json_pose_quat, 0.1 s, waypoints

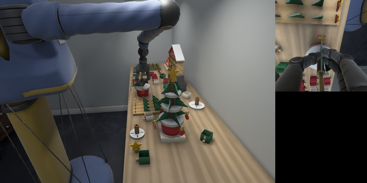R 638 160 133, -3 16 -99, -97 24 7, 0, tips 0 -10 176, 15 11 177, -15 11 177. Base. Camera 355 -969 611, 19 88 -43, 97 -23 -6
{"arm": {"position": [0.638, 0.160, 0.133], "rotation": [0.038, -0.614, 0.785, 0.074], "gripper": 0.000, "thumb": [0.000, -0.010, 0.176], "index": [0.015, 0.011, 0.177], "middle": [-0.015, 0.011, 0.177]}, "base": [0.000, 0.000, 0.000]}

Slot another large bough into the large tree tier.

{"arm": {"position": [0.638, 0.160, 0.131], "rotation": [0.036, -0.614, 0.786, 0.072], "thumb": [0.000, 0.008, 0.167], "index": [0.015, -0.005, 0.170], "middle": [-0.015, -0.004, 0.171]}, "base": [0.000, 0.000, -0.001]}
